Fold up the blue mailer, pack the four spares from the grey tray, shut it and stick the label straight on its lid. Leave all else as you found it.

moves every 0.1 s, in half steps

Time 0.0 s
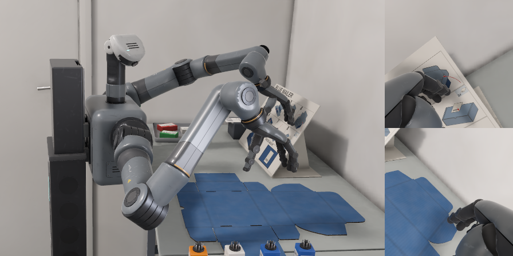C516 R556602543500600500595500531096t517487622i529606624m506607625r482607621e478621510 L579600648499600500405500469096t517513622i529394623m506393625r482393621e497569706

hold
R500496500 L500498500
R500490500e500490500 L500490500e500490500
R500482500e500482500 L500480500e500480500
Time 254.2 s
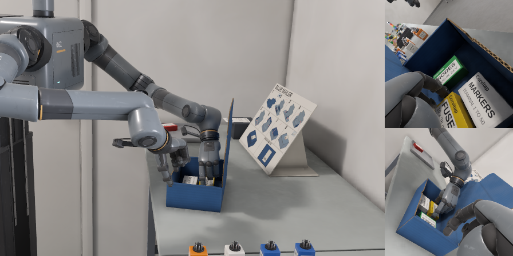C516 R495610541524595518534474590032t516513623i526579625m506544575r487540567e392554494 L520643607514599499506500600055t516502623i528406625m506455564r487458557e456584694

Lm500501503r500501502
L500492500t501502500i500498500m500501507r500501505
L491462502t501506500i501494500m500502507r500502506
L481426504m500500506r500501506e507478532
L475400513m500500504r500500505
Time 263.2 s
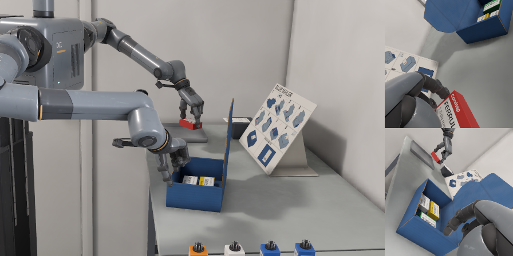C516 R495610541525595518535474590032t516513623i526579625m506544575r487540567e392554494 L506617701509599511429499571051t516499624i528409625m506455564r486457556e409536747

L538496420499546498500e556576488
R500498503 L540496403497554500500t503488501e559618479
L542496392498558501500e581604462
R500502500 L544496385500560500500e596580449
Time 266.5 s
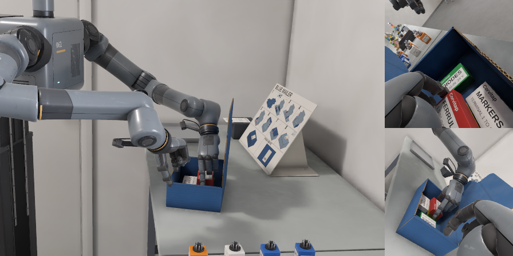C516 R494610541525595518534474590032t516513623i526579625m506544575r487540567e392554494 L519638605514599499506500600064t517508623i528399625m506456569r487459562e458581696

Lr500500504
Lm500500503r500500502
Lm500500502
hold
L501500502
hold
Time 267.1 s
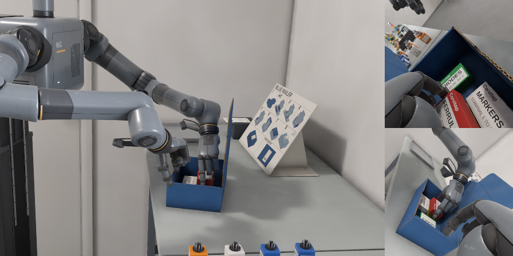C516 R495610541525595518534474590032t516513623i526579625m506544575r487540567e392554494 L519638605514599499506500600064t517508623i528399625m506456575r487460566e458581696

R507500500502504503500t500498500i500502500 L498492501t500496500i500502500
R534498495517516513500 L490466500t500490500i499508500
R561498492530526520500 L480440500t500488500i499510499
R574498490538530524500 L471422491499498498500t500489500i499509499
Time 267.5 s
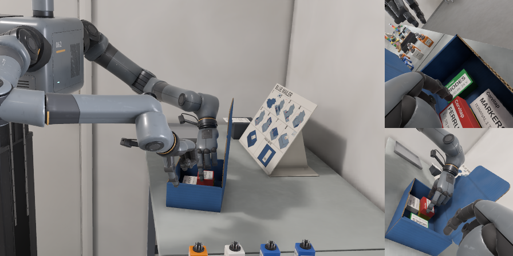C516 R499610540520595525543469585034t516512623i527581625m506544575r487540567e397559496 L517633606514599499506500600053t517501624i528406626m506456575r487460566e458580699

R576498489539534526500e558530524 L465420476495492496500t500488500i499510500
R574498490539534526500e556522526 L458442446491482494500t500487500i499512500
R573496488539534526500 L452468421488474491500t500489500i499512500
R572498487539534526500 L450484405486470488500t500491500i499511500
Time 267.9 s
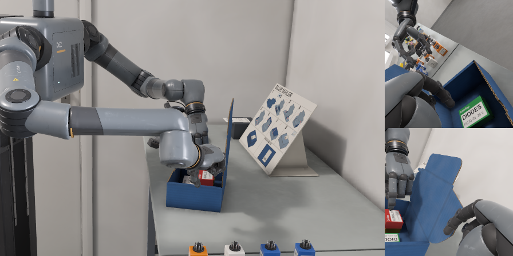C516 R516609539511587549569458559034t516512623i527581625m506544575r487540567e411565503 L509618598518598496496505600031t517486624i527420625m506456575r487460566e456582699

R575500487539534526500 L453492403485470486500t500493500
R574500490538536524500 L455494409486470488500t500494500i500505500
R570498491537534523500 L459494418486472488500t500499499i500506499
R563498491534530522500 L467496435488478491500t501488497i499517496m500500498r500500498
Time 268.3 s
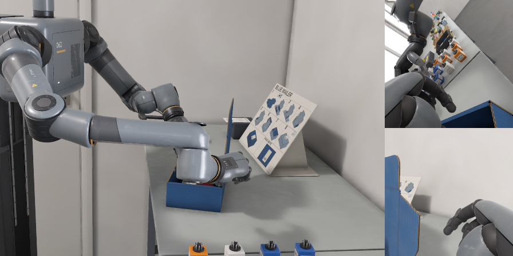C516 R534608537511568573590461522034t516512623i527581625m506544575r487540567e423568511 L499616575529595491472518594018t517477624i526431625m506456575r487460566e450593685

R551500495527524517500 L478498457492484493500t500499500i500502500m500501500r500500501
R529500499514514509500 L490498480t500491498i499506498m500500499r500500499
R510500500 L496500495t499504501i500493502m500500501r500500501
hold
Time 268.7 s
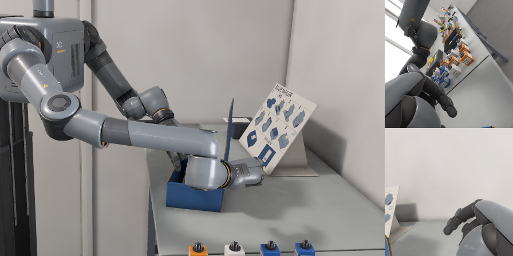C516 R541607536514559580594468507034t516512623i527581625m506544575r487540567e429569515 L496615569533594490466522592007t517471622i525438623m506456574r487460566e447596679

hold
R498500497500502500500 L500500500i500498500
Li500499500
L502500499
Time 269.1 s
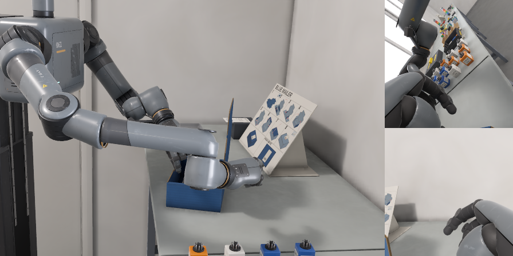C516 R541607536515559580594468506034t516512623i527581625m506544575r487540567e428569515 L496615569533594490466522592015t517475623i525432625m506456575r487460566e447596679

L503500500
hold
hold
R501500504 L499504498
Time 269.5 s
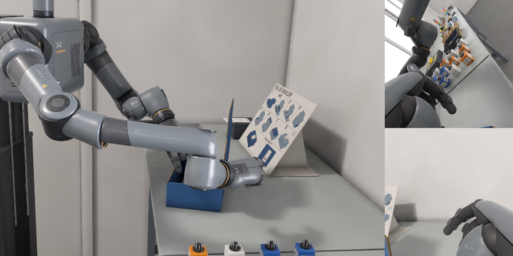C516 R541607536515559579594467506034t516512623i527581625m506544575r487540567e428569515 L496615569533594490466522592015t516476623i525432625m506456575r487460566e447596679

R503498520e498496497 L498524497
R504498539 L495548496
R504498549 L494558499
R504500549 L497554500499502498500
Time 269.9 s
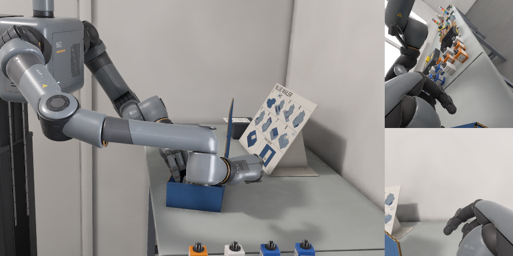C516 R542607543515559579594468506034t516512623i527581625m506544575r487540567e427569515 L495624568533594490466522592015t516476623i525432625m506456575r487460566e444598679

R505498544 L498548501
R504500532 L500540500500500500500
R500500517 L500524500
hold
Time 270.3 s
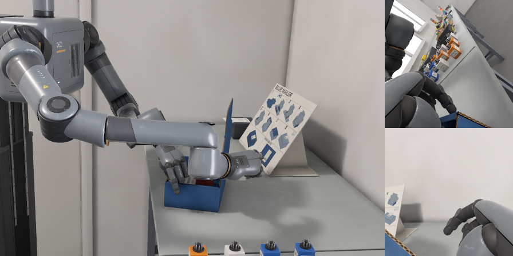C516 R543607550515559579594468506034t516512623i527581625m506544575r487540567e427570515 L495632568533594489467522592015t516475623i525432625m506456575r487460566e442600679

L497502500
Lt502500501
hold
Lt502498500i500503500
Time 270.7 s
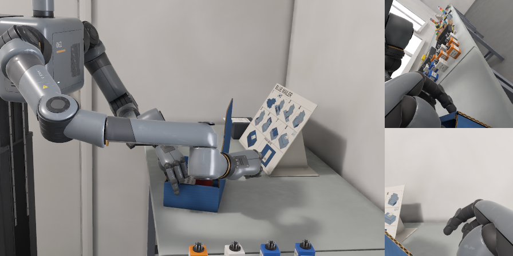C516 R543607550515559579594468506034t516512623i527581625m506544575r487540567e427570515 L495632568533594490467522592015t516475624i525432625m506456575r487460566e441600679

L500500500t501494500i500505500
R500500500 Lt500494500i499505500
Lt500495500i500506500
Lt500495500i500506500
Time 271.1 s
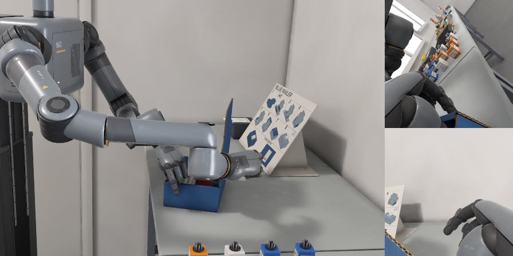C516 R543607550515559579594468506034t516512623i527581625m506544575r487540567e427570515 L495633568533594490467522592007t517470624i525437625m506456575r487460566e441600679

Lt500495500i500506500
Lt500495500i500506500
Lt500494500i500506500
Lt500495498i499506498
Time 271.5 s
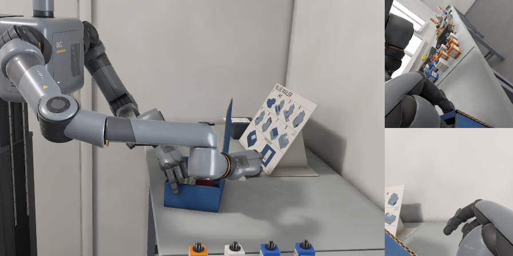C516 R543607550515559579594468506034t516512623i527581625m506544575r487540567e427570515 L495632568533594489467522592000t517466624i524443626m506456575r487460566e441600679

R501500502 L501500502t502487495i499513494m500500497r500500498
Lt503480492i499519490r500500497
Lt503479492i498519490m500500497r500500497
Li498520490m500500497r500500497
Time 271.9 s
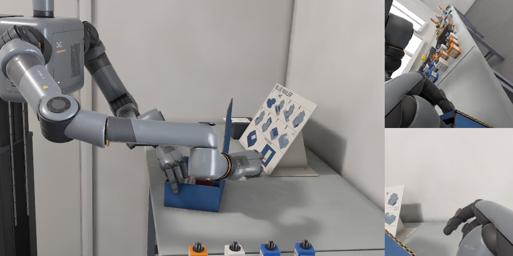C516 R543607550515559579594468506034t516512623i527581625m506544575r487540567e427570515 L495633568533594489467522592000t516464623i524445624m506456572r487460564e441600679

Lm500500497r500500497
Lm500500497r500500497
Li498519491m500500497r500500497
hold
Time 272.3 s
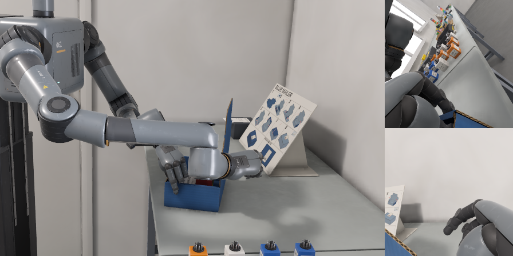C516 R543607550515559579594468506034t516512623i527581625m506544575r487540567e427570515 L495633568533594489467522592000t516464623i524445624m506456568r487460560e441600679

Lm500500497r500499498
hold
hold
R499500498 L497498500t505480493m500499498r500499498
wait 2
L499498498
hold
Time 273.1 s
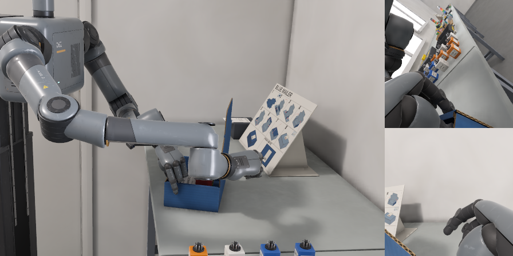C516 R543607550515559579594468506034t516512623i527581625m506544575r487540567e427570515 L495633568533594489467522592000t516464623i524445625m506455564r487458556e441600679

L500502500
L500508500
L498508501
hold
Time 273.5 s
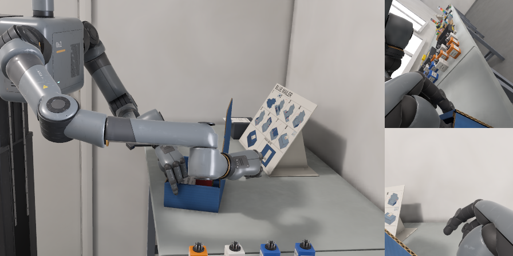C516 R543607550515559579594468506034t516512623i527581625m506544575r487540567e427570515 L495633568533594489467522592000t516463623i524445625m506455564r487458556e441600679

R500500500
L500506500
hold
L500510500
L500514500
hold
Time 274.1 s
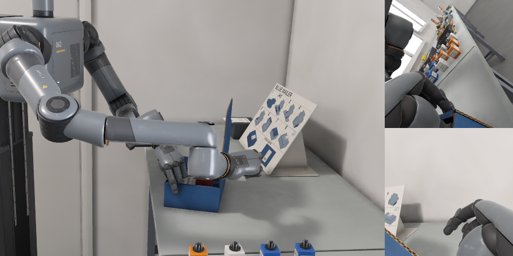C516 R543607550515559579594468506034t516512623i527581625m506544575r487540567e427570515 L495633568534594489467523592000t515463623i524445625m506455564r487458556e441600679

L500514500
hold
hold
R473498500500502490500 L500516500
R444496502500502483500e428516459 L500518500
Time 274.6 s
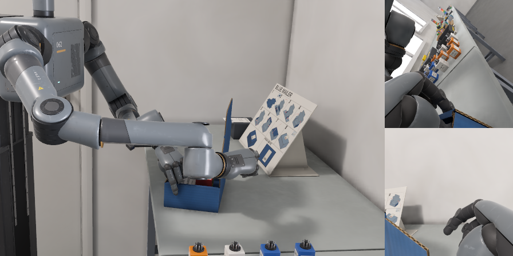C516 R539607551518559579593463506034t516512623i527581625m506544575r487540567e424571513 L495633568534593489467523592000t515463623i524445625m506455564r487458556e441600679

R430496502500502480500e420520462 L498520501
R430498507502500479500t501499500e422526475 Lt507481492i499520490r500499500
R439504522502498486500e435518483
R453506537500498497500t502498501 L501520502
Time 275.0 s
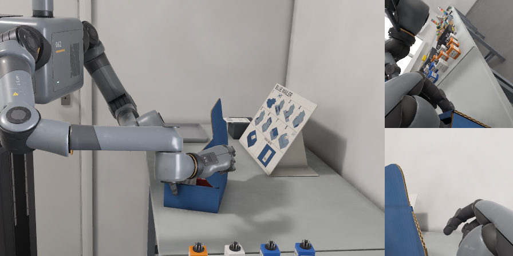C516 R526606553526556579588452505033t515513623i527581625m506544575r487540567e407575507 L495633568534593489467523592000t515463623i524445624m506455564r486457556e440600679

R475504553501500512500t502497501
R494500566503500520500t503496501 L502520503
R515498564501500519500
R525500554501502514500t504497500 L502522503
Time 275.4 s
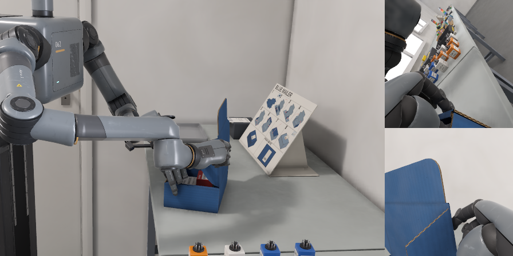C516 R523607566520558579592461505036t516510624i527581625m506544575r487540567e409569504 L495634568534593489467523592000t515463622i524445624m506455564r486457556e441600679

R521500532
R509502506 Lt504481493i498519491
R497502470t502501500m500500501e488504497
R495502436500500497500e476512495
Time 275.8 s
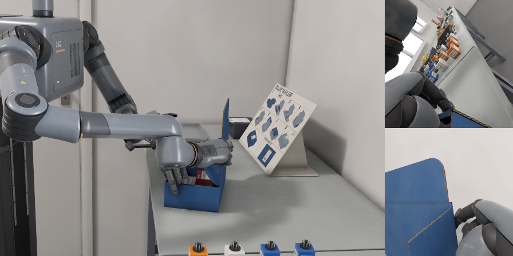C516 R525607567519559579593464505038t518508624i527581625m506544575r487540567e411567504 L495634568534593488467523592000t513462622i524445624m506455564r486457556e440600679

R505502426t500502500
R516504441t500503500
R515504467t499502500 L503522500
R508504487t498501500 Lt507482494
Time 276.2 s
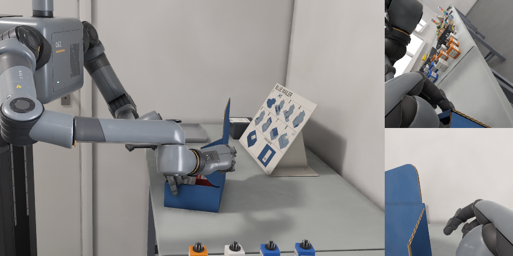C516 R526607555520558579593462505035t518511624i527581625m506544575r487540567e409570504 L495634568534593488467523592000t513462622i524446624m506455564r486457556e440601679

hold
hold
hold
L502524503
R506504495
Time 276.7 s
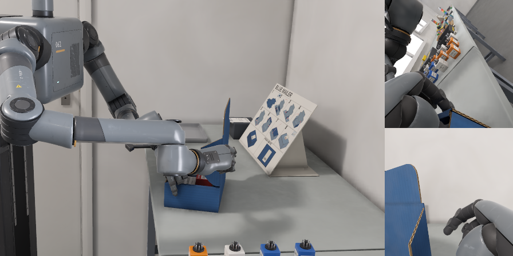C516 R526607555520558579593463505035t517511624i527581625m506544575r487540567e409570504 L495634568534593488467523592000t513462622i524445624m506455564r486457556e440601679

hold
hold
L503514500t506484494i499517492
L503508500t502493498i499508497
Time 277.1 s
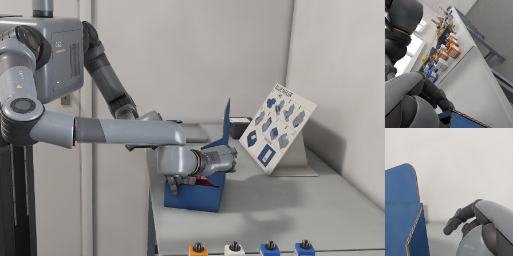C516 R526607554520558579593463504035t517511624i527581625m506544575r487540567e410570505 L495634568534593489467523592000t513462622i524445624m506455564r486457556e440600679

L503508500t500501500i500499500
L501508502
R503500500 Lt500501500i500498500
L501504502t500502500i500498500
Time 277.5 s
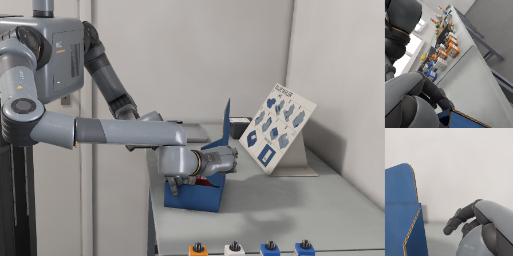C516 R527607554520558579593463504035t517511624i527581625m506544575r487540567e410570505 L495634568533594489467522592000t512464622i524443624m506455564r486457556e440600679

Lt500504500i500497500
L501502502t503512501i501489500m500501505r500502504
Lt505514501m500502507r500503506
Lt506513501m500501507r500502507
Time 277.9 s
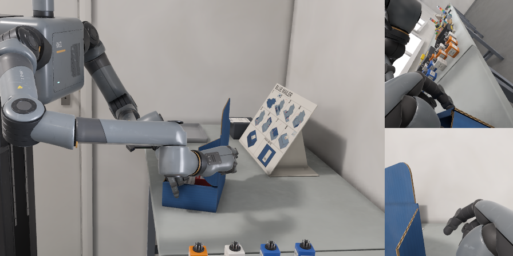C516 R527607554520558579593463504035t517511624i527581625m506544575r487540567e410570505 L495635568533594490467522592012t515474623i525434624m506457568r487459560e441600679

Lm500500506r500500506
Lt503505500m500500503r500500504
L498502501t502503500m500499503
Lt502502500m500499504r500500501
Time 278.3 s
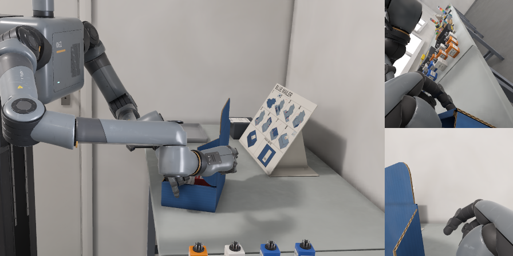C516 R527607554520558579593463504035t517511624i527581625m506544575r487540567e410570505 L495634568533594489467522592019t518480623i525432624m506457572r487460566e441600679

R499502498t500501500i500498500 L498500501t500501500m500499504r500500501
R493502470t500506500i499493500 L498470501t499496500i500501500m500499503
R482500436497498500500t500511500i499488500 L499432498t498496500
R464500435481488491500t500511500i499490500 L500402513495496504500t499496500
